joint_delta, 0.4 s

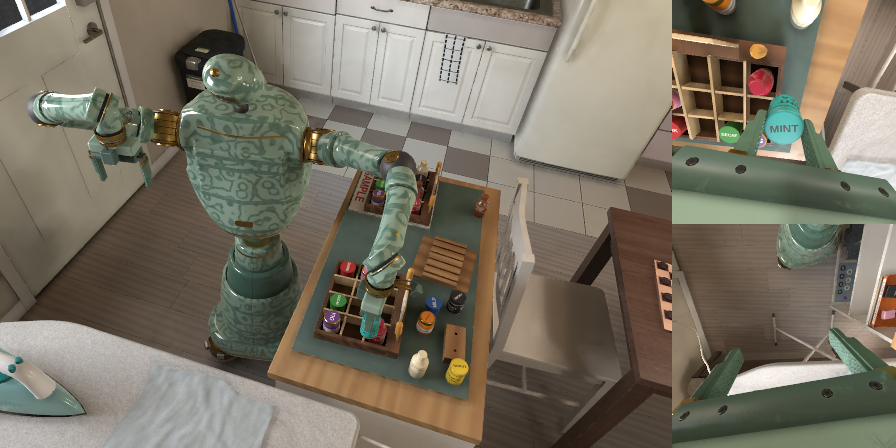R joints 135 56 -89 118 -107 139 -165, 331 -245 337, 0 0 -100, 0 100 0, 110. L joints -51 134 43 67 148 -94 -66, 553 431 174, 2 -1 -100, 97 -23 2, 44. Torso joints 360. Base. Camera 1227 353 1149, -71 -3 -70, -11 99 6

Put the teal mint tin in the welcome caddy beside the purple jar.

R500500500500500500500500 L521438487702397589504496 B500500500
